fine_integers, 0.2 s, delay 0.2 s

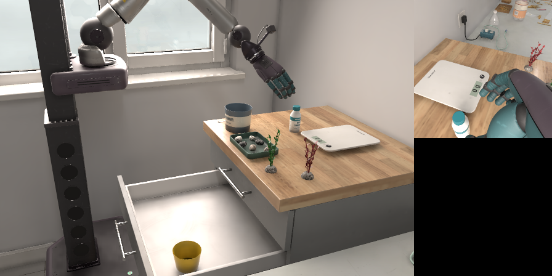R 650 -334 444, 55 4 -83, 4 -100 -2, 62, tips 15 8 124, 21 85 125, 4 85 125, -12 86 122, -27 88 109. Camera -48 -1460 823, 31 86 -40, 94 -34 0
64951,-33389,44402,-29781,-559,-8971,6196,1519,841,12439,2100,8549,12550,402,8525,12513,-1244,8590,12174,-2723,8812,10947

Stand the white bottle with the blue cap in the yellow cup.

65916,-33834,43789,-30124,-615,-8373,6219,1527,817,12438,2096,8570,12546,404,8574,12488,-1247,8572,12173,-2719,8817,10945
